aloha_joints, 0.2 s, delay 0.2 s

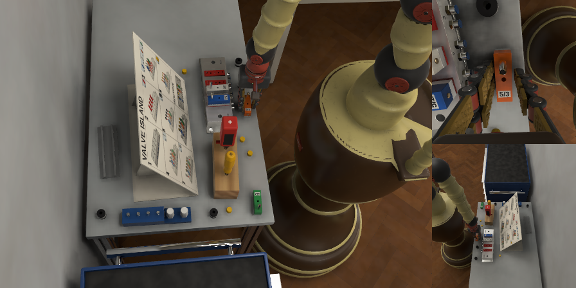R joints 27 10 51 112 -1 8 69, 342 -160 33, 0 0 -100, -100 9 0, 29. Torso joints 310. Base. Camera 616 617 1280, -11 -45 -89, -99 10 7
[0.475, 0.168, 0.886, 1.956, -0.019, 0.131, 1.203, 0.22, 0.310, 0.000, 0.000, 0.000]

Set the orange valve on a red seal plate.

[0.475, 0.159, 0.880, 1.963, -0.020, 0.140, 1.200, 0.14, 0.310, 0.000, 0.000, 0.000]
